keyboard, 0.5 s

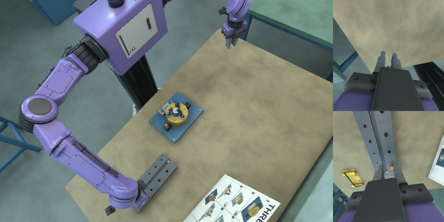R -223 814 26, 0 100 1, 74 1 -67, 30. L 200 767 694, 0 100 0, -93 0 -36, 20. Base. Camera 898, -14 90 42, 99 15 0

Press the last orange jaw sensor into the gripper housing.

R> a2 f32 s9
